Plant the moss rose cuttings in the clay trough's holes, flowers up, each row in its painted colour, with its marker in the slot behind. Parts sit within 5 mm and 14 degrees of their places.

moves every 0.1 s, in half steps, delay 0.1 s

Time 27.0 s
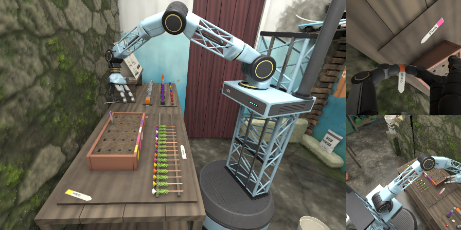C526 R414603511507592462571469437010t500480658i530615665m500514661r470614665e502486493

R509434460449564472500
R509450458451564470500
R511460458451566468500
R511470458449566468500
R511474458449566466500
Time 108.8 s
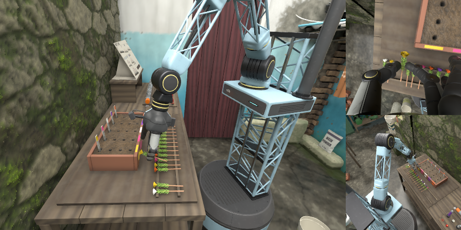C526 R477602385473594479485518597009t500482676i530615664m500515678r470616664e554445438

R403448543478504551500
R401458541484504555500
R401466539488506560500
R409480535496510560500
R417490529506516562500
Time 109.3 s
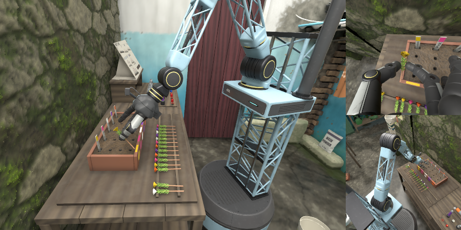C526 R450591396431566471479521596009t500482676i530615664m500515678r470616664e547445447

R433502520516520563500e477568407
R452514512524522559500e473586397
R470522513524522547500
R486522502521518535500
R496516496513512520500
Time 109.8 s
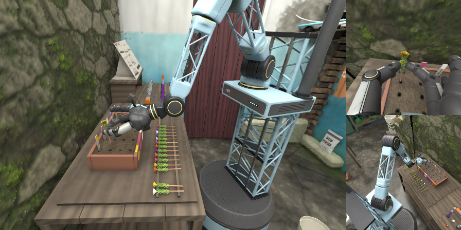C526 R438592400406533493491496600009t500482676i530616664m500515678r470616664e544463424

hold
hold
hold
R500502498500500502500
hold
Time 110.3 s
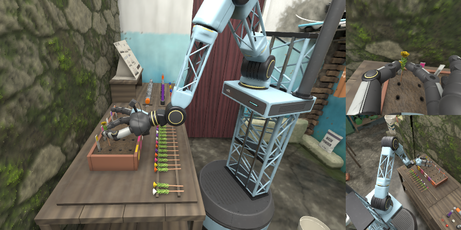C526 R438593400404529496494493600009t500482676i530616664m500515678r470616664e544466420

R500504498
R500512496498500500500
R500524496
R502534498498500500500
R502542500
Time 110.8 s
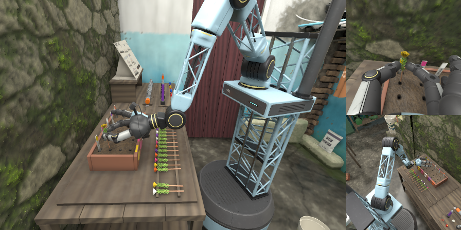C526 R438598400404529496494494600009t500482676i530616664m500515678r470616664e542470418

R502544500
R502542500
R502530500
R500518502
R500508502
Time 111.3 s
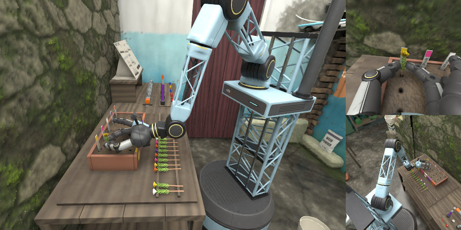C526 R438607399404528496494494600009t500482676i530616664m500515678r470616664e538477416

hold
hold
hold
Rm500498500
Rt500501500m500499500
Rt500499500m500501500
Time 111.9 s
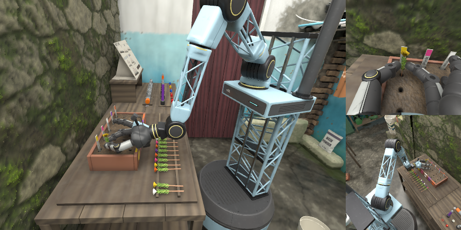C526 R439607400404528496494494600010t500482676i530616664m500515678r470616664e538477415

hold
Rt500498500m500501500
Rt500498500m500502500
Rt500495500m500504500
Rt500496500m500504500
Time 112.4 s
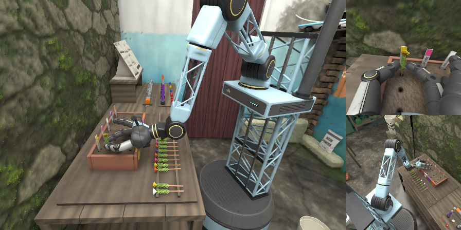C526 R438607400404528496494494600014t500479676i530616664m500517678r470616664e538477415

Ri500505497m500504500r500505497
Rt500499500i500507495r500507495
R504498500i500507495r500507495
R514494500
R528488505500500498500i500503497r500503497
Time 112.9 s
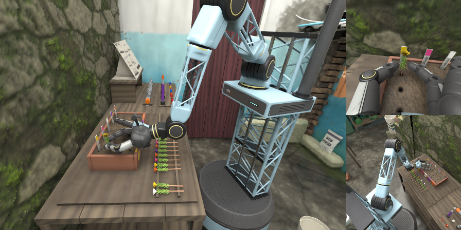C526 R440607400404528496494494600021t500477676i530623659m500521678r470623659e538477415

R543478515498500496500r500502498
R553472534498496486500e535440521
R554482558499492470500e534416553
R553492578500488456500t500501500m500499500e519402593
R551502594502488448500t500503499i500498502m500496499r500498502
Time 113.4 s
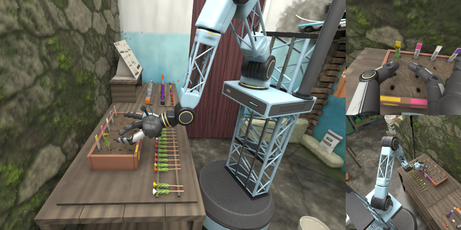C526 R453603411412546491488497599021t500477676i530624657m500521678r470624657e544460426

R551506602504488444500t500502500i500501500m500498500r500500499
R553510604506490444500t500503499i500498502m500497499r500498502
R552512608506492446500t500501500i500501499m500499500r500501499e508440610
R551514602508494450500e507456596
R549516598508496454500e499470592
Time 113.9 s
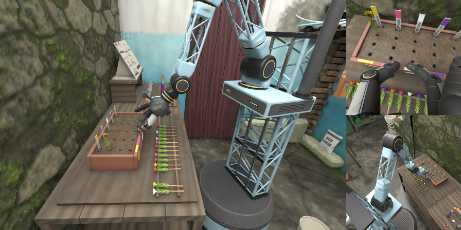C526 R467607437442581488480500598016t500479676i530622659m500518678r470623658e546442455

R547520598510498454500i500503497r500502498e491480590
R546522604510500450500m500501500
R548526604510504446500
R546530606512506442500
R541534593514506440500
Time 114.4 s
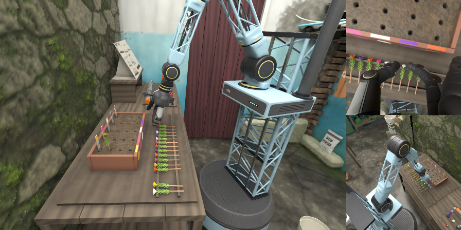C526 R481613464482598496482501598016t500479676i530622659m500519678r470623659e541441475

R533538581514510438500e435550520
R524538559512508448500e434556512
R513534540507506464500e444550504
R505522518505504480500e464532499
R502510506e484514497
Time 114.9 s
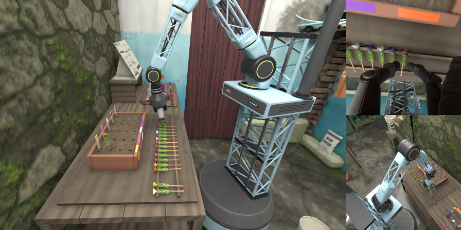C526 R487621478518598504488499599016t500479676i530622659m500519678r470623659e529450478

Re496502498
hold
hold
R502506502500494500500
R506514506500488500500
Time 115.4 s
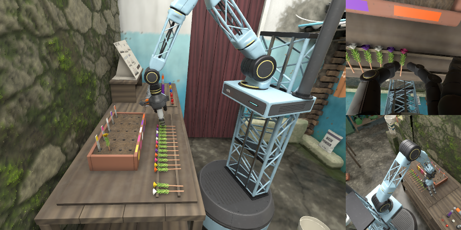C526 R488622478520598504488498599016t500479676i530622659m500519678r470623659e527452478

R506522506500490500500
R502526502
R500524500
R500518500
hold
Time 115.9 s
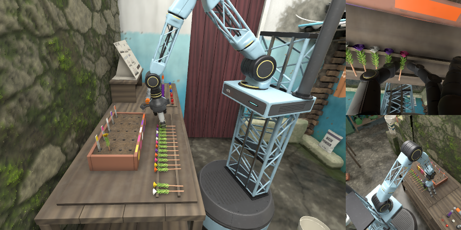C526 R488628479520598505482498598016t500479676i530622659m500519678r470623659e524455478

hold
R500500500t500501500i500502498m500499500r500502498
Rt500504500m500496500
Rt500505500m500495500
Rt500502500i500503497m500499500
Rt500501499i500502498m500498499r500501499
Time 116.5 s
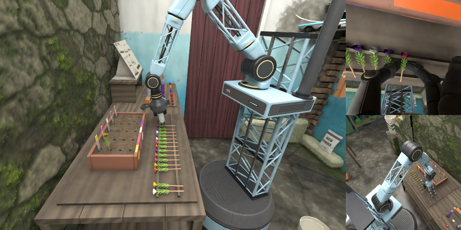C526 R488629479520598505482498598011t500482676i530621660m500516678r470622660e523456478

Ri500500499r500499500
Rt500502499i500499500m500496499
Rr500500499
Rr500502498
Ri500504497
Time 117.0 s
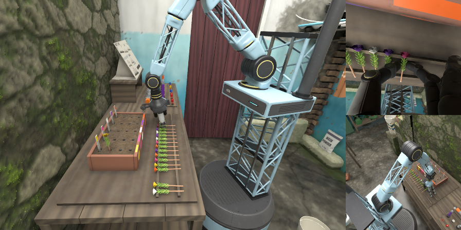C526 R488629479520598505482498598011t500482675i530616665m500516678r470616664e523456478

R500488500498498502500
R500470500498498506500
R498448496495498518500
R494430488493496532500
R487420478491494544500
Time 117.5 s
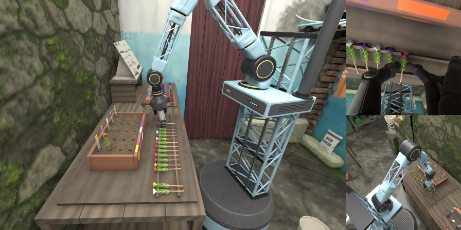C526 R488621478511599503481499598010t500482675i530619662m500515678r470615665e533446480

R475416463488492554500
R462420449486494560500
R450432436486496562500
R440444426486498562500
R433458418486500560500
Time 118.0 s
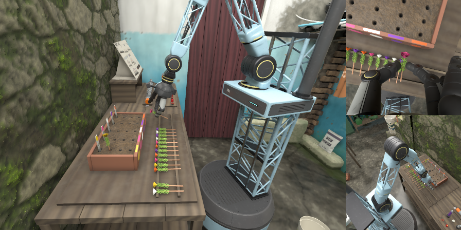C526 R479602467467594493476499597010t500482675i530619662m500515678r470615665e551433482

R431466414488504558500
R429476412490506556500e465534423
R429484412492508556500e451552410
R431492416492510556500e439568402
R433496420494514556500e436582394
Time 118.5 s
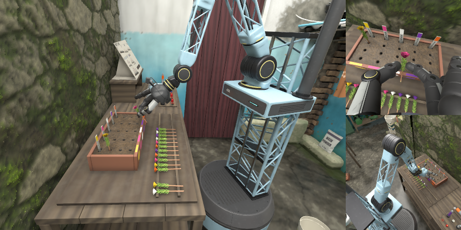C526 R460593445425565487480497598010t500482675i530619662m500515678r470615665e547438467

R433502416496514550500
R429508410499512544500
R433510420501510532500
R446514436
R465512459500502506500
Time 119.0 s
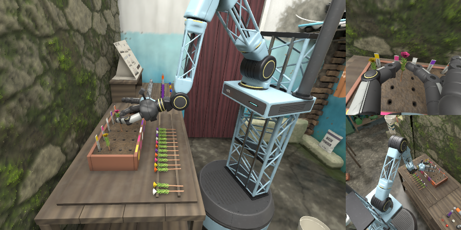C526 R440592422405530496493493600010t500482675i530619662m500515678r470615665e533461440

R485508481
hold
hold
hold
R498512502
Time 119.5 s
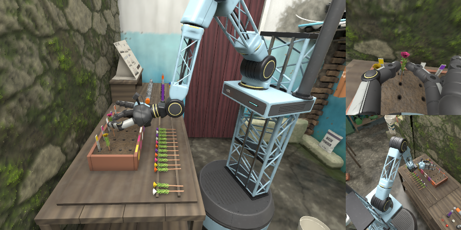C526 R437593418404529496494493600010t500482675i530619662m500515678r470615665e532463439

R498522502498500500500
R498532502
R500538500
R502542500
R502542500
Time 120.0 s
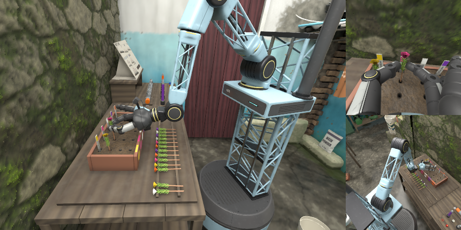C526 R437600419404529496494494600010t500482675i530619662m500515678r470615665e527470437

R502534500
R502522500
R502510500
hold
hold
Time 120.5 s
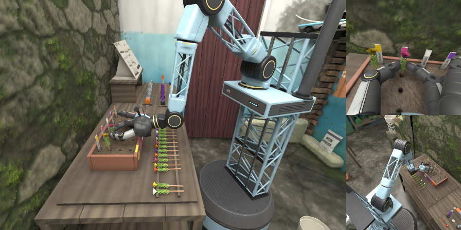C526 R437607419404528496494494600010t500482675i530619662m500515678r470615665e525474435

Rt500501500m500499500r500502498
Rt500499500m500499500r500501500
Rm500501500
Rt500499500
Rt500499500m500502500r500501500
Rt500498500
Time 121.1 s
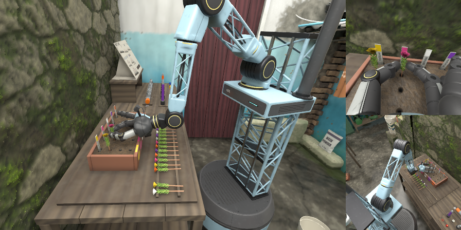C526 R437607419404529496494494600013t500481676i530619662m500517678r470615665e525474435

Rt500497500m500503500
Ri500502498m500503500r500503497
Rt500498500i500504497m500503500r500507494
Ri500504496r500506496
R506498500t500499500i500505496
